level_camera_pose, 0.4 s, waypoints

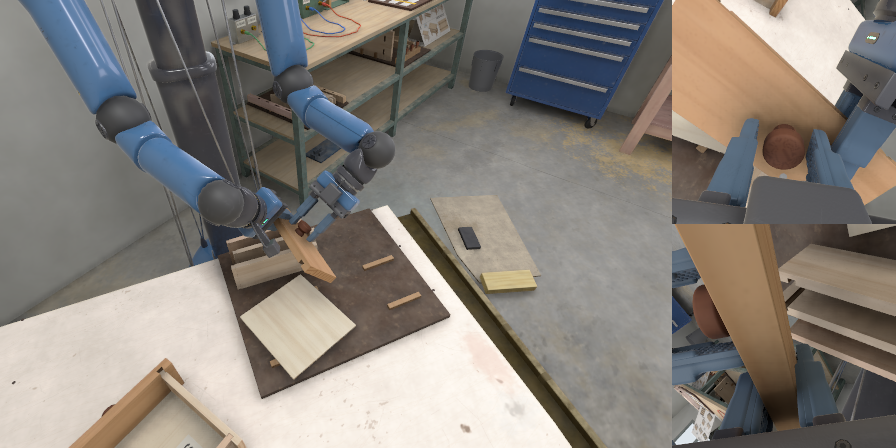R -119 596 620, 34 74 58, -69 62 -39, 22. L -68 585 583, -68 62 -39, -70 -41 58, 42. Base. Camera 1511, 0 70 71, 100 0 0
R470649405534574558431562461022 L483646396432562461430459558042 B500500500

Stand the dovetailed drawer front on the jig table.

R470649405534574558431562462000 L483646396432562461442422478042 B501499500
